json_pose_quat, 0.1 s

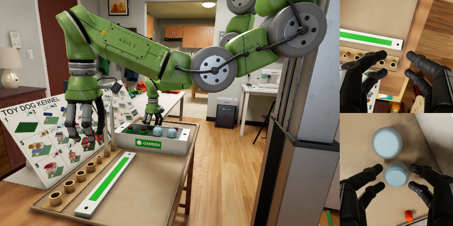R 496 -351 34, -1 0 -100, 50 86 0, 44, tips 19 -30 146, 18 30 147, -18 30 146, -18 -30 147. L 458 271 249, 0 0 -100, -22 98 0, 32, tips 19 24 147, 18 -24 147, -18 -24 147, -18 24 147. Base. Camera 146 677 453, 23 -93 -29, -97 -25 3
{"right": {"position": [0.496, -0.351, 0.034], "rotation": [0.004, -0.260, -0.966, 0.000], "gripper": 0.044, "thumb": [0.019, -0.030, 0.146], "index": [0.018, 0.030, 0.147], "middle": [-0.018, 0.030, 0.146], "ring": [-0.018, -0.030, 0.147]}, "left": {"position": [0.458, 0.271, 0.249], "rotation": [0.001, 0.109, -0.994, -0.002], "gripper": 0.032, "thumb": [0.019, 0.024, 0.147], "index": [0.018, -0.024, 0.147], "middle": [-0.018, -0.024, 0.147], "ring": [-0.018, 0.024, 0.147]}, "base": [0.000, 0.000, 0.000]}

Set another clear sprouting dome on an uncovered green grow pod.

{"right": {"position": [0.495, -0.352, 0.029], "rotation": [0.002, -0.260, -0.966, -0.001], "index": [0.018, 0.029, 0.146]}, "left": {"index": [0.018, -0.025, 0.147], "middle": [-0.018, -0.025, 0.146], "ring": [-0.018, 0.023, 0.147]}}
